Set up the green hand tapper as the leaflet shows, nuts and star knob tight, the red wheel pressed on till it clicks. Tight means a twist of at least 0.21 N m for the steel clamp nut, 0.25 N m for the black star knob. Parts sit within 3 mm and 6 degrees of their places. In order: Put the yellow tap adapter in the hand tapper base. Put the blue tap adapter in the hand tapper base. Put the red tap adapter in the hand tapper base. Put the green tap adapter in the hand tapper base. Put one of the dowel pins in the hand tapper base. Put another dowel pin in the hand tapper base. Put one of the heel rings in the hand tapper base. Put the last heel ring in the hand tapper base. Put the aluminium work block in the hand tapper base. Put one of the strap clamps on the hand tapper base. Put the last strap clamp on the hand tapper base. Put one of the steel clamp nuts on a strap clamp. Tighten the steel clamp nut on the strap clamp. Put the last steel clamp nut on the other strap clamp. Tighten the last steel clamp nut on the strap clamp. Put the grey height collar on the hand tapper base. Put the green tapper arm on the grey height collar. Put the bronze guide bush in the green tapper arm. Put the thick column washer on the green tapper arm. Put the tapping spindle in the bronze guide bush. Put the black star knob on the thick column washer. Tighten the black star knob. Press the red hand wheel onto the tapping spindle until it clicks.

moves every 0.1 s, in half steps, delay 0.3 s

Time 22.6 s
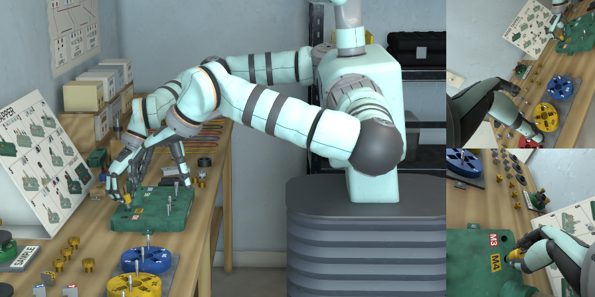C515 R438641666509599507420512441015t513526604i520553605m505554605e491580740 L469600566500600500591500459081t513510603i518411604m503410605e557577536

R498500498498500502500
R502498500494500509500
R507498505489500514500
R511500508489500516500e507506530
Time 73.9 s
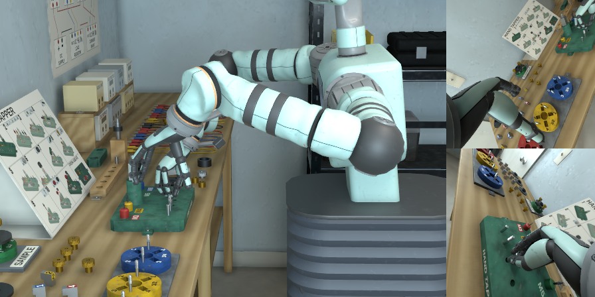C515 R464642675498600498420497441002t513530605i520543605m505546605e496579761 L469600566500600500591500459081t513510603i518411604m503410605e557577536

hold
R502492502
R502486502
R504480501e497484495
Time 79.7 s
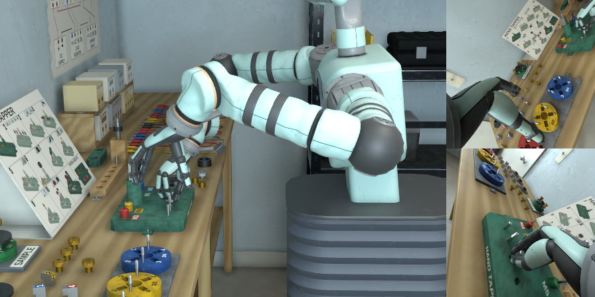C515 R464645675497600498420496441002t513530605i520543605m505546605e497581761 L469600566500600500591500459081t513510603i518411604m503410605e557577536

Rt500499500i500501500m500501500
R502500500t500498500i500502500m500502500
Rt500498500i500503500m500503500
Rt500497500i500504500m500504500
Rt500494500i500510500m500507500
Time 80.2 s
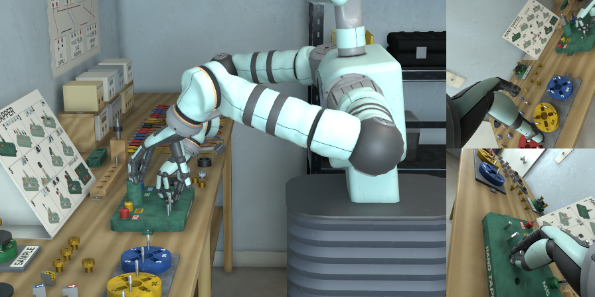C515 R464645675497600498420496441004t513529605i520544605m505546605e496581761 L469600566500600500591500459081t513510603i518411604m503410605e557577536

hold
hold
Rt500499500
Rt500501500
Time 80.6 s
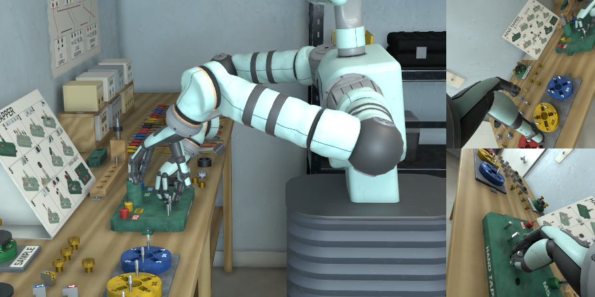C515 R464646675497600498420496441014t513524605i520550605m505552605e496581761 L469600566500600500591500459081t513510603i518411604m503410605e557577536

hold
hold
hold
hold
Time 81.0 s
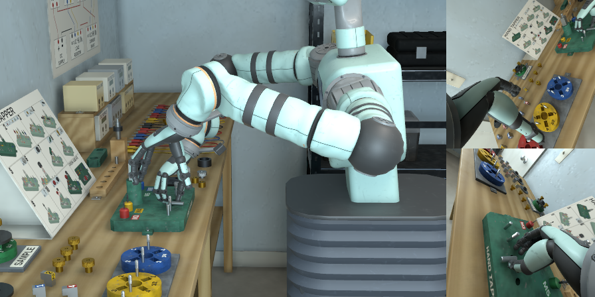C515 R464646675497600498420496441019t513523605i520555606m505555605e496581761 L469600566500600500591500459081t513510603i518411604m503410605e557577536

hold
hold
hold
hold
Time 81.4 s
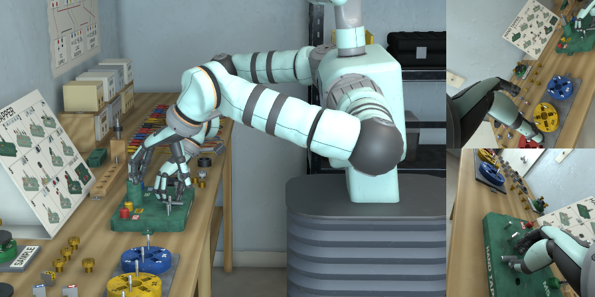C515 R464646675497600498420496441019t513523605i520555606m505555605e496581761 L469600566500600500591500459081t513510603i518411604m503410605e557577536

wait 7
R502488502
R502478502
R502470502
R502460502
R502450500
R504446501
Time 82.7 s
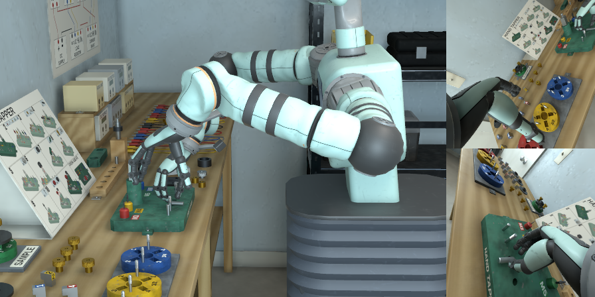C515 R464642675497600498420496441019t513523605i520555606m505555605e496578761 L469600566500600500591500459081t513510603i518411604m503410605e557577536

R504456503
R502470502
R502484500
hold
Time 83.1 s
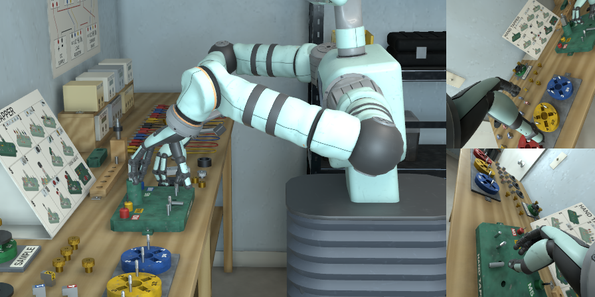C515 R464632675497600498420496441019t513523605i520555606m505555605e497571762 L469600566500600500591500459081t513510603i518411604m503410605e557577536

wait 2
Rt500497500i499505501m500498498
Rt500486502i498516502m499488488
Rt500475500i495527500m500483474
Rt500470499i496528498m500485464
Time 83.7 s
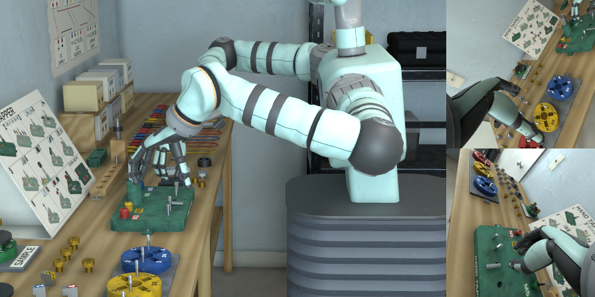C515 R464630675497600498420496441019t513523605i520555606m505555605e497570762 L469600566500600500591500459081t513510603i518411604m503410605e557577536

Rt500477497i495520496
Ri496510497m501500484
Rm500500493
hold
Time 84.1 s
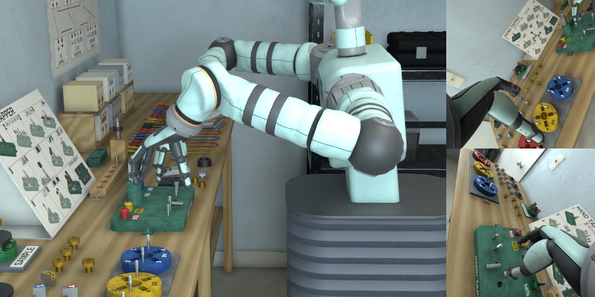C515 R464630675497600498420496441050t513497605i516583606m505536574e497570762 L469600566500600500591500459081t513510603i518411604m503410605e557577536

hold
R504498503500496500500t500502501i500492502m500500499
R504500503500490500500t500508501i500487495
R504502501500482500500t500511498i500484491
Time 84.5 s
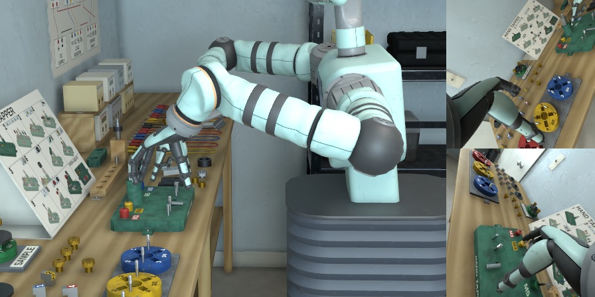C515 R464630675497600498420496441061t513489603i513590604m505536563e497570762 L469600566500600500591500459081t513510603i518411604m503410605e557577536

R506502501500476498500t500512494i500487487e502494502
R508504501502472498500i500490491
R510506502502468500500i501490495
R510506502500464500500t497498492i501490498
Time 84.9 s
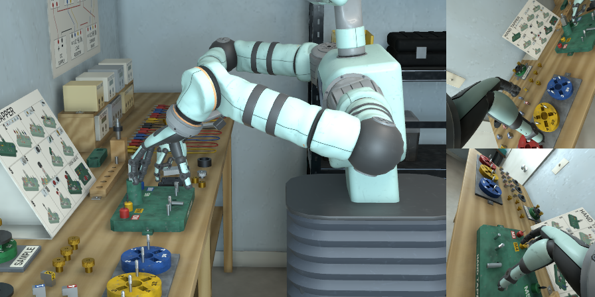C515 R464631675498600498426497433046t512496603i513573598m505537563e497570763 L469600566500600500591500459081t513510603i518411604m503410605e557577536

R508506501500464498500i501494499
R508506499502466498500t499499487i500495500
R508506499502466500500t500506491i501495500
R508506499500468500500t501511495
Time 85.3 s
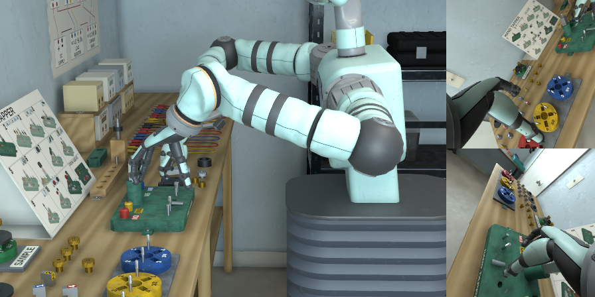C515 R466633675499600499446498416028t514508602i514561591m505537563e498570764 L469600566500600500591500459081t513510603i518411604m503410605e557577536

R508504501500470498500t501511497
R506504501500476498500t501510499i500499500
R506504501500482500500t500501500i500499500m500500499
R508504501500488500500t499498500i500498500m500500498
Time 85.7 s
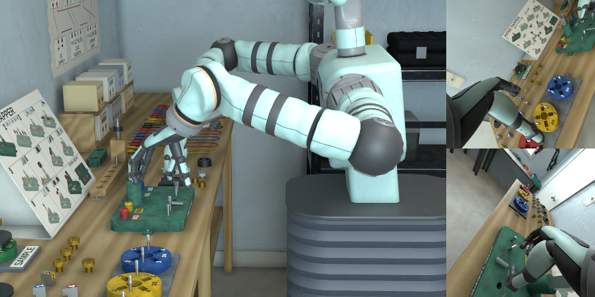C515 R467635675500600500469500405020t514514591i515556591m505537563e498572764 L469600566500600500591500459081t513510603i518411604m503410605e557577536

R510506500t500499500i499500500m501500500
Rt501504500i500501500m500500501
Ri500501500m500500501
hold
